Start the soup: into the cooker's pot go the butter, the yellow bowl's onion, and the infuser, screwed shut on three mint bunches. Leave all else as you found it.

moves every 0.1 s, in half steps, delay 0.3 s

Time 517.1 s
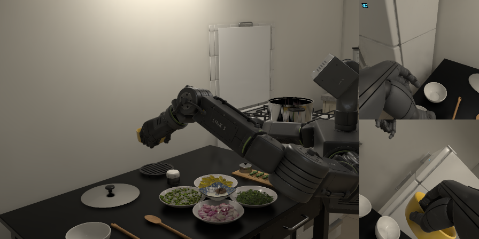C513 R482590583463586465437449442000t517539602i515552604m504539605r490540601l477549591e573604637 L479573505492577564599500511029t512490605i512432605m505464563r492466555l482467549e559572433

B555523520
B554523519
B552522519
B549520518
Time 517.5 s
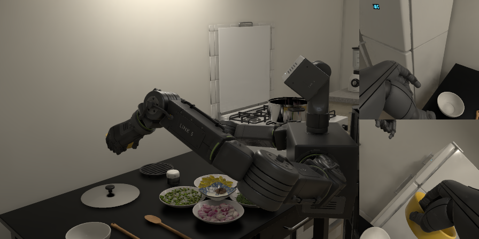C513 R456590571464586463441448438000t517539602i515552604m504539605r490540601l477549591e545604630 L457573492489577563599501517029t512490605i512432605m505464563r492466555l482467549e541572425

B544518516
B539516514
B532514511
B524510509
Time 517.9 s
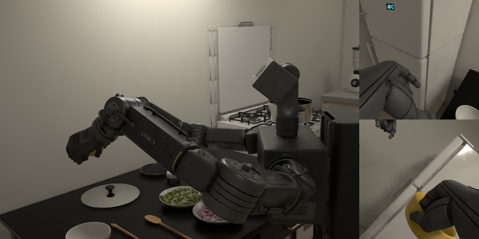C513 R431590556466586461444449435000t517539602i515552604m504539605r490540601l477549591e516604621 L437573478485577563597500522029t512490605i512432605m505464563r492466555l482467549e524572416

B516506506
B508503503
hold
hold
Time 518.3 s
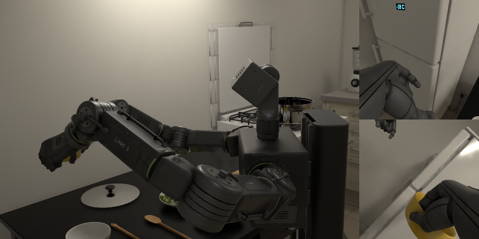C513 R417590547468586460446449433000t517539602i515552604m504539605r490540601l477549591e498604614 L425573469484576562597500525029t512490605i512432605m505464563r492466555l482467549e513572409

hold
hold
hold
hold
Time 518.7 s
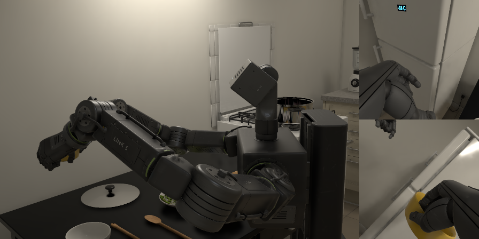C513 R417590547468586460446448433000t517539602i515552604m504539605r490540601l477549591e496604613 L425573469483577562597501526029t512490605i512432605m505464563r492466555l482467549e512572408

hold
hold
hold
hold
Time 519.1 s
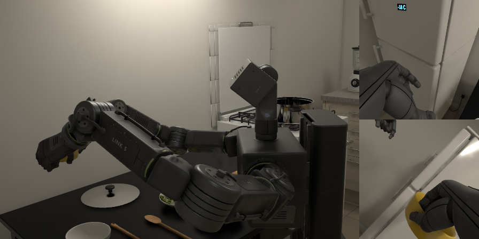C513 R416590547468586460446449433000t517539602i515552604m504539605r490540601l477549591e495604613 L424573469483577562597500526029t512490605i512432605m505464563r492466555l482467549e512572408

R494518514500506500500
R486540529499514498500
R473572550501526496500
R465596565501534496500
R457612575501540496500
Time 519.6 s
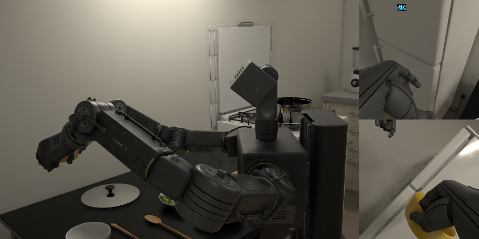C513 R415591548467586460445449434000t517539602i515552604m504539605r490540601l477549591e496605613 L424573469483577562597501526029t512490605i512432605m505464563r492466555l482467549e512572408

R455620580501542496500
R453622582500544494500
R453622582502544493500
R453622582502544493500
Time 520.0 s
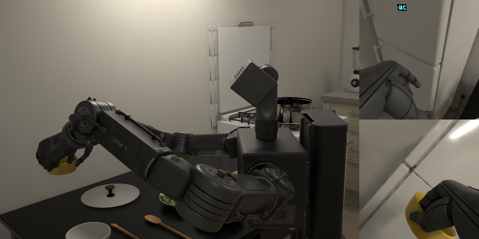C513 R409607559463587467432451446000t517539602i515552604m504539605r490540601l477549591e499611617 L424573469483577562597501526029t512490605i512432605m505464563r492466555l482467549e512572408

R453622581502544493500e507532494
R454622578503542495500e502534485
R458622571503540495500e498534478
R468622555501532498500
